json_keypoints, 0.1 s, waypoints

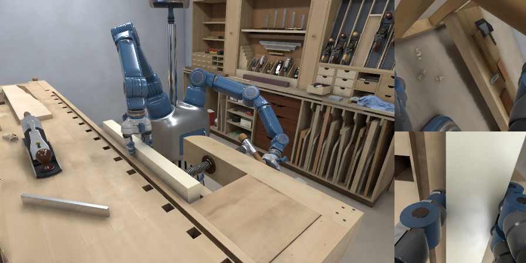R 427 -461 956, 1 -6 -100, -2 100 -6, 37, tips 0 -19 122, 12 41 126, -16 40 126. L 653 45 737, 28 -84 -47, -42 -55 73, 115, tips 0 72 116, 15 -71 117, -15 -71 117. Camera 1182 -802 1360, -71 59 -39, 63 77 1
{"right": {"points": [426.1, -453.6, 1075.4, 427.3, -489.5, 957.5, 426.4, -433.0, 953.8], "thumb": [0.0, -18.8, 121.8], "index": [12.2, 40.7, 125.5], "middle": [-15.9, 40.2, 125.6]}, "left": {"points": [620.2, 145.3, 793.0, 625.4, 8.1, 785.6, 681.4, 81.4, 687.7], "thumb": [0.0, 71.9, 115.6], "index": [15.2, -70.6, 117.3], "middle": [-15.2, -70.6, 117.3]}}

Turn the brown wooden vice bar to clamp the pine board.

{"right": {"points": [425.2, -452.9, 1081.4, 426.6, -481.1, 962.8, 425.9, -439.0, 960.3], "thumb": [0.0, 27.5, 81.8], "index": [13.1, -13.1, 102.5], "middle": [-13.1, -13.3, 101.6]}, "left": {"points": [628.9, 144.6, 802.4, 633.9, 7.5, 793.2, 689.3, 82.0, 695.8]}}
